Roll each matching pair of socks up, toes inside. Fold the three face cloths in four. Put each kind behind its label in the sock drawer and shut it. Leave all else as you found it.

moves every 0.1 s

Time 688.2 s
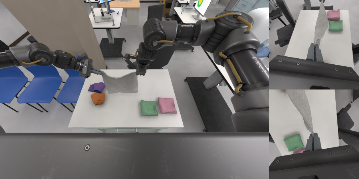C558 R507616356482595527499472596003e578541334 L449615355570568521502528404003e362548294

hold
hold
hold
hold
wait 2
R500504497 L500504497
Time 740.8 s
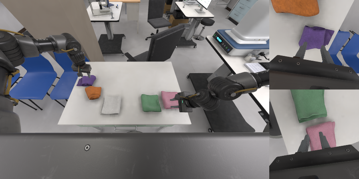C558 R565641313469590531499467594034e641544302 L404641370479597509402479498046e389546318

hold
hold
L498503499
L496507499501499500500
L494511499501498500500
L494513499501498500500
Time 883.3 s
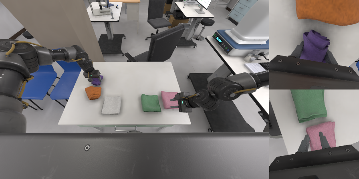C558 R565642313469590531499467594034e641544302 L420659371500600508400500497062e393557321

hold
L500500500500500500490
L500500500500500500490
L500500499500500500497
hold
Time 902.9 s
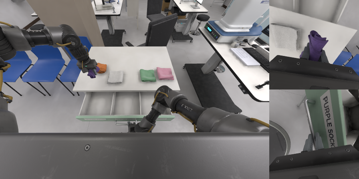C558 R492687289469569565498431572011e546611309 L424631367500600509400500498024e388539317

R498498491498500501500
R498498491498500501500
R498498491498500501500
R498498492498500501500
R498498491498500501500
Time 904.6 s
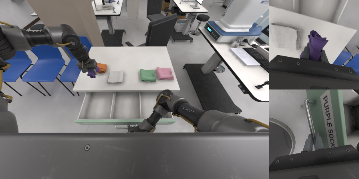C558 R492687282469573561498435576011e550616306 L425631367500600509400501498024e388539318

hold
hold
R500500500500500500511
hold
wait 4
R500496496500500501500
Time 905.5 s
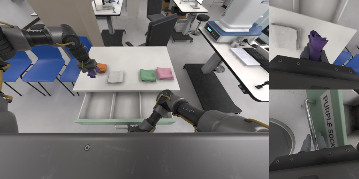C558 R492687282469573561498435576022e550616306 L425631367500600509400501498024e388539318

R501492493500499501505
R505484488499497500500e511505498
R508478486499494499505e520508496 L501499500
R508477488498489498500
R505482494498485497500
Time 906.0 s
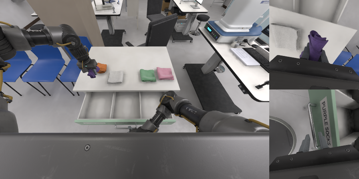C558 R494679277464574557492437577029e556618305 L425631368500600509400501498024e389539318

R503486498497483496500
R502488499497483496504
R502489498496482496500
R502490497496482496500
R502491497497482496500
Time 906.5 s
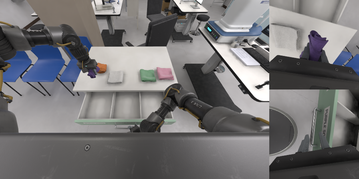C558 R495673276455580540465443574033e562610313 L425631367500600509400501498024e389539318

R501491497497482496505e517489510 L500500500
R500491497496482496500e531505497
R502491497496482496500e539521483
R504491497497482496500e523513489
R505490498497482496500e505493504
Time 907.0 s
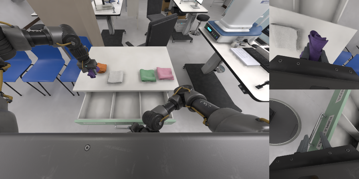C558 R496669274451585521439450562038e574612312 L425631368500600509400500498024e388539318

R503489500499483495500
R504489502500483493503
R504489505501483492500
R506488508502483492500
R506488512503484492500
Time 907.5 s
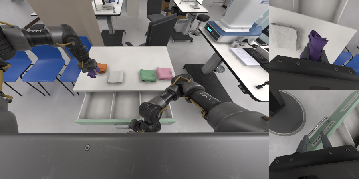C558 R499664275456589508421457543041e566599322 L425631367500600509400501498024e389539318

R506488515503483492500e490462519
R506488518502483492500e494457519
R506489519502484492500e497461516
R506489522502485492500
R507490524503487491500 L501499499
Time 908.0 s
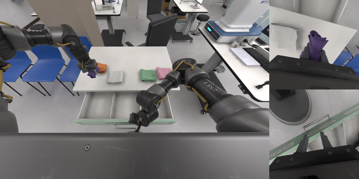C558 R501658284467594501407467517041e563581330 L425631367500600509400501498024e389539318

R508491531503490491500 L501499497499500500500
R508491537503492490500 L502500496
R509492545504493490500 L502500494499500500500
R510492547504494490500e503471506 L503500492499501500500
R510492547503495491500e500466505 L503500490
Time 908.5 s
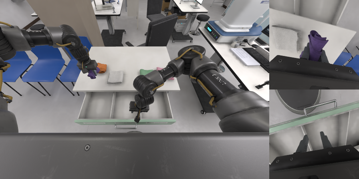C558 R506653304484599503401484498041e565567333 L426631365500600508400500498024e388539317

R509491544503496492500e499464505 L504501488499500501500
R509491543502498493500e501471503 L506502483498500501500
R509491543501499494500 L508503478
R510492543501500494500 L511505473
R509492543501500494500 L512507470499500499500
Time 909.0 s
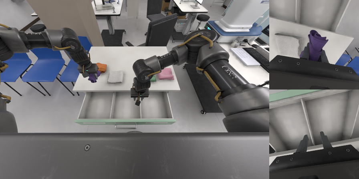C558 R510649326496600505400496494041e565554335 L429632356499600506400500498024e386539316

R508492542501500495500 L513508469
R508493541501501496500 L515508469499500500500
R508493542502501496500 L520509468
R508492543502501497500 L525510468
R508493542502501497500 L529511468e517506511
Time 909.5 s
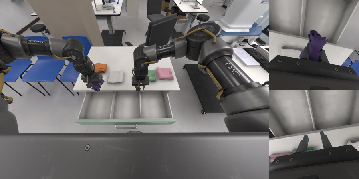C558 R513645347503600507400504495041e565549335 L438637341500600505400500498024e387542317

R507494542502501497500 L531513468
R506496540503501497500 L533514471
R505498538504500497503 L533514475
R505501538505500497500 L536514478
R504503539505499497504 L538515480
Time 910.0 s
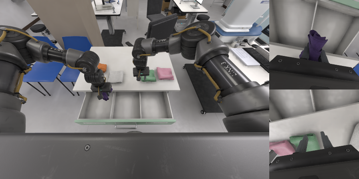C558 R516644367509599512400509496044e559548334 L454644328500600505400500498024e400548325

R504506540506499496500 L541517481499500500500
R503507538506498496503 L541517483
R502507533506498496500 L540519485e545518511
R502506527506498497500 L535521487e540517508
R501504518505499497500 L530523489
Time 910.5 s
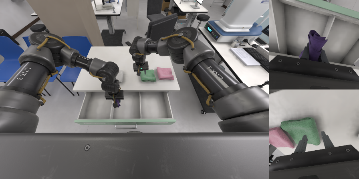C558 R518647384514597521401515495048e548553333 L474653320499600504400500498024e422557331

R501502510504499497500 L525525492499500499500
R500501504503499498500 L519530494
L516535495
L514540496
L511541497
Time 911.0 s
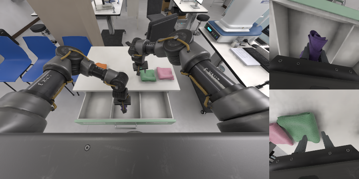C558 R518647387516595525402518494048e546554332 L484669317500600503400500498024e432571330

L507537498
L504528499501501500500
L502515499
L500505499
hold
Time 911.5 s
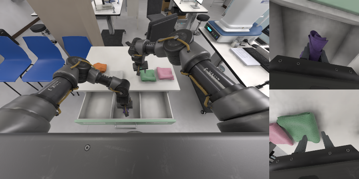C558 R518647387516595525402518494048e546554332 L486681316500600504400500499024e435580328

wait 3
L500500500
L500502500
L500505500
L500507500
L500508500
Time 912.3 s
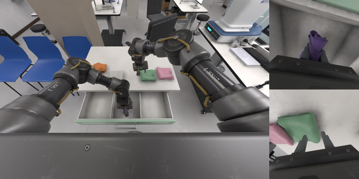C558 R518647387516595525402518494048e546554332 L486682316500600503400500499024e435581328

L500508500
L500508500
L500506500500499500500
hold
hold
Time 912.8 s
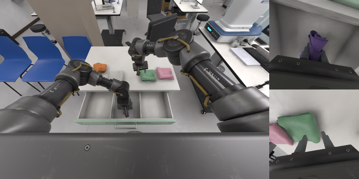C558 R518647387516595525402518494048e546554332 L486686316500600503400500498024e435584327

L500500500
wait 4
L500502500e503498500
L500504500
L500505500
L500506499
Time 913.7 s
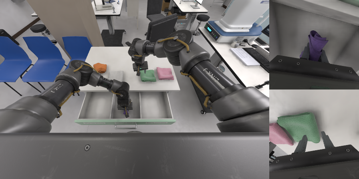C558 R518648387516595525402518494048e546554332 L485688316500600503400500498024e436584327

L500506499
L500506499
L500499500
hold
hold
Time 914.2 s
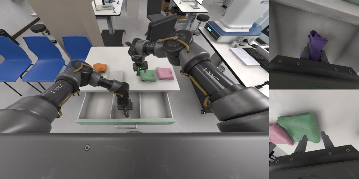C558 R518648387516595525402518494048e546554332 L485688316500600503400500498024e436585326

hold
hold
hold
L500500499500500500510
L500500500500500500506
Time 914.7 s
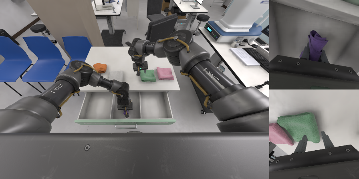C558 R518648387516595525402518494048e546554332 L486688316500600503400500498031e436585326

hold
L500500500
hold
hold
L500500500500500500509
hold
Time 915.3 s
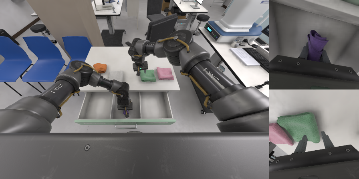C558 R518648387516595525402518494048e546554332 L485688316500600503400500498031e436585326

hold
hold
L500500500500500500512
hold
hold
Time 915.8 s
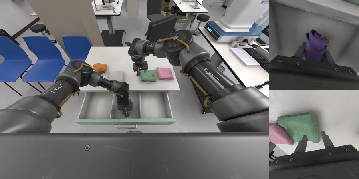C558 R518648387516595525402518494048e546554332 L485688316500600503400500498052e436585326

hold
L500500499500500500512
hold
hold
hold
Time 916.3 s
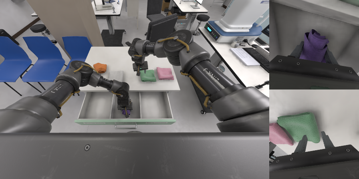C558 R518648387516595525402518494048e546554332 L485688316500600503400500498064e436585326

L500500500500500500512
hold
hold
hold
L500500500500500500512
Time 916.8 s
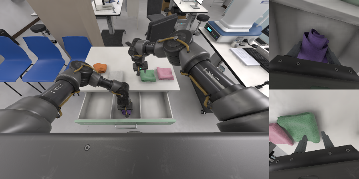C558 R518648387516595525402518494048e546554332 L485688316500600503400500498083e436585326

hold
hold
hold
L500500500500500500512
hold
hold
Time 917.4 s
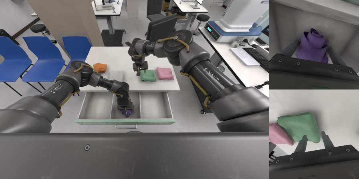C558 R518648387516595525402518494048e546554332 L485688316500600503400500498100e436585326

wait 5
L499499500500501500510
L498496500
L497484500
L498470500
L499458500
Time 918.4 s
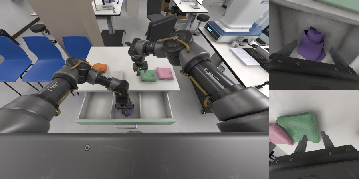C558 R518648387516595525402518494048e546554332 L485680316500600504400500499110e434581328

L499454500
L495455503501499501500
L489459506502498501500
L481464510e481466505
L476466514501498500500
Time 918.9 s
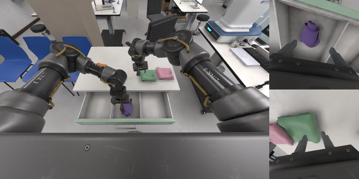C558 R518648387516595525402518494048e546554332 L481661318500600506400500497110e429565331

L473470517501498500500
L474475518502498500500
L474480520502498500500
R500500500500499499500 L475482522503498501500
L474483525503498501500
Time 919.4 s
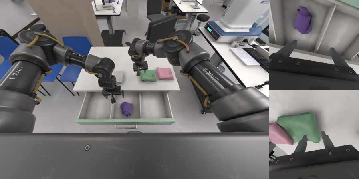C558 R517648387517595525402519494048e546554332 L466648329499600510400500493110e415553330

R499501500500499499500 L473483528504498501500
L471485531504498500500
R499501500500499499500 L472486532503498500500
L472488533503498500500e476486490
R499501500500499499500 L473489534503498500500
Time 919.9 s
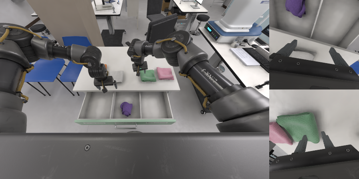C558 R517648387518595525402520492048e544555332 L452641344498599515400500490110e401546325

L473491536504498501500
R500501499500500499500 L475492536504497501500
R500501499500500499500 L476495536504497500500
R500501500501499499500 L477497536504498500500
R500501501 L478498536504498500500
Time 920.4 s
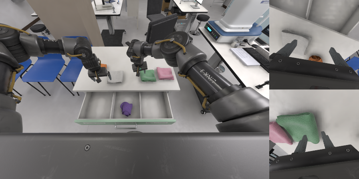C558 R517649387519595526403522491048e543555331 L440638362497598521401500486110e394544321

R500502500 L478499538504497501500
L478500539504496501500
R500502500 L479501539505496501500
R500503500 L479501540505496501500
R500504500 L480501541505496501500e510501505
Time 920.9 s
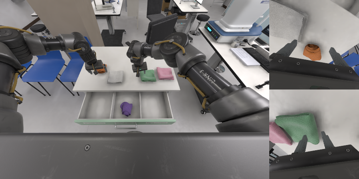C558 R517650387519595526403522491048e543556331 L429638381494596527402500480110e394546322

R500504500 L483502541504497501500e514504507
R501505500 L486502540505497501500e516507508
R501506500 L490504538504497501500e519510509
R500507499 L493506534504497501500e522510510
R500507499e499510500 L497510527
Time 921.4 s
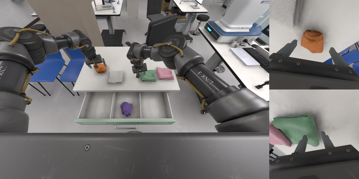C558 R517653387519595526403522491048e542558331 L422641400491594532403500475110e403550326

R500507500e499510499 L499513519
Re499508500 L500510510
R500502500
L500500500
hold
